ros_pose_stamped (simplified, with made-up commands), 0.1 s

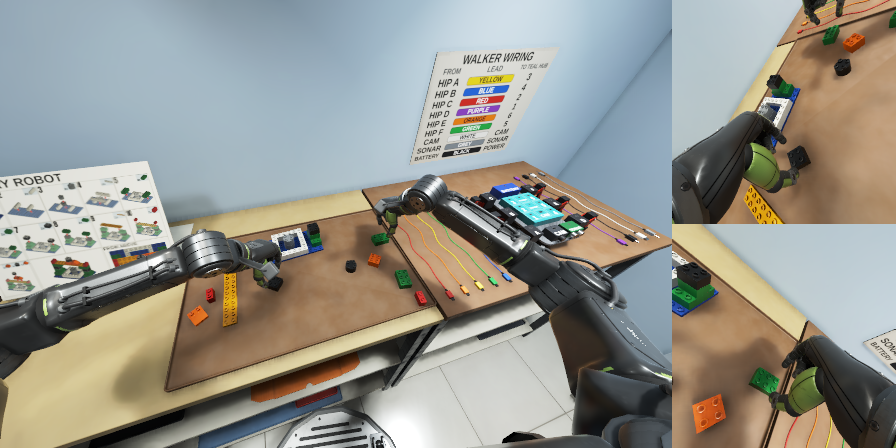R 582 -218 64, 0 1 -100, 98 21 0, 26, tips 15 18 124, 15 76 125, 7 43 74, -10 40 66, -21 39 59. L 454 116 57, -1 1 -100, -90 43 1, 27, tips 15 -18 124, 15 -76 126, 7 -44 74, -10 -40 66, -21 -39 59. Base. Camera 105 -11 546, 72 -9 -68, -12 -99 0
right_pose: {position: {x: 0.5818, y: -0.2181, z: 0.0638}, orientation: {x: -0.627, y: -0.779, z: -0.002, w: 0.002}}
right_gripper: {position: 0.0263}
right_thumb: {thumb_x: 0.0147, thumb_y: 0.0182, thumb_z: 0.1242}
right_index: {index_x: 0.0148, index_y: 0.0756, index_z: 0.1251}
right_middle: {middle_x: 0.0066, middle_y: 0.0434, middle_z: 0.0740}
right_ring: {ring_x: -0.0103, ring_y: 0.0402, ring_z: 0.0658}
right_little: {little_x: -0.0215, little_y: 0.0390, little_z: 0.0595}
left_pose: {position: {x: 0.4541, y: 0.1157, z: 0.0572}, orientation: {x: 0.534, y: -0.845, z: -0.004, w: 0.001}}
left_gripper: {position: 0.0267}
left_thumb: {thumb_x: 0.0148, thumb_y: -0.0180, thumb_z: 0.1241}
left_index: {index_x: 0.0151, index_y: -0.0755, index_z: 0.1255}
left_middle: {middle_x: 0.0066, middle_y: -0.0439, middle_z: 0.0739}
left_ring: {ring_x: -0.0097, ring_y: -0.0404, ring_z: 0.0659}
left_little: {little_x: -0.0215, little_y: -0.0394, little_z: 0.0593}
base: {forward: 0.0000, left: 0.0000, turn_left: 0.000}

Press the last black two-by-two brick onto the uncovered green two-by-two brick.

right_pose: {position: {x: 0.5823, y: -0.2199, z: 0.0523}, orientation: {x: -0.627, y: -0.779, z: -0.002, w: 0.001}}
right_gripper: {position: 0.0265}
right_thumb: {thumb_x: 0.0148, thumb_y: 0.0180, thumb_z: 0.1242}
right_index: {index_x: 0.0148, index_y: 0.0757, index_z: 0.1251}
right_middle: {middle_x: 0.0066, middle_y: 0.0437, middle_z: 0.0734}
right_ring: {ring_x: -0.0103, ring_y: 0.0401, ring_z: 0.0657}
right_little: {little_x: -0.0212, little_y: 0.0391, little_z: 0.0595}
left_pose: {position: {x: 0.4527, y: 0.1128, z: 0.0545}, orientation: {x: 0.528, y: -0.849, z: -0.004, w: 0.001}}
left_gripper: {position: 0.0266}
left_thumb: {thumb_x: 0.0149, thumb_y: -0.0179, thumb_z: 0.1241}
left_index: {index_x: 0.0151, index_y: -0.0757, index_z: 0.1256}
left_middle: {middle_x: 0.0066, middle_y: -0.0432, middle_z: 0.0733}
left_ring: {ring_x: -0.0097, ring_y: -0.0404, ring_z: 0.0661}
left_little: {little_x: -0.0213, little_y: -0.0394, little_z: 0.0593}
